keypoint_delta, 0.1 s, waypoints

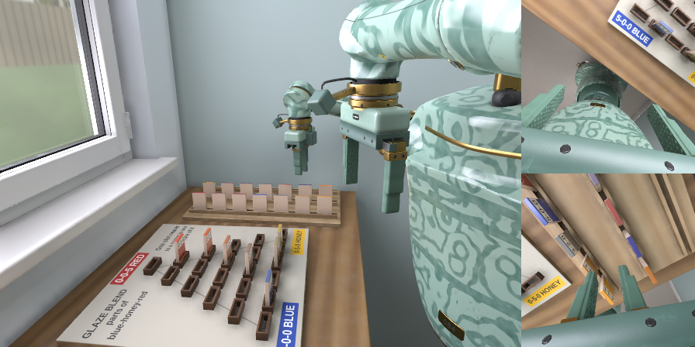R 106 325 1036, 2 100 -1, 52 0 86, 28. L 150 191 503, 0 100 0, -20 0 98, 110. Base. Camera 466, -1 31 95, 100 4 0

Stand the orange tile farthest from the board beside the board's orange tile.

R553516531530500493512498502 L501500500496499499500500500 B500500500
